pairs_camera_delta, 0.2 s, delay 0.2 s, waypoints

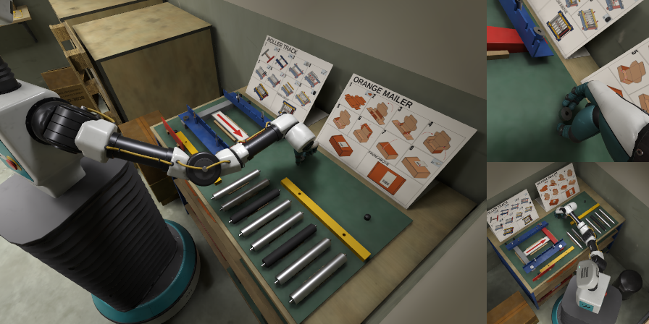R 223 -16 998, 7 68 73, 43 -68 59, 34, tips 15 22 124, 24 71 126, 6 71 125, -10 40 66, -22 39 59. Base. Camera 757, -6 -68 -73

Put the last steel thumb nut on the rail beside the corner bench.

position x=+0 y=+3 z=+3 rotation rx=-0.3 ry=-0.1 rz=+0.2 grip=-26 thumb thumb_x=+0 thumb_y=+8 thumb_z=+0 index index_x=+0 index_y=-11 index_z=+0 middle middle_x=+0 middle_y=-9 middle_z=+0 ring ring_x=+0 ring_y=+0 ring_z=+1 little little_x=+1 little_y=+0 little_z=-1 | base forward=+0 left=-1 turn_left=+0.0
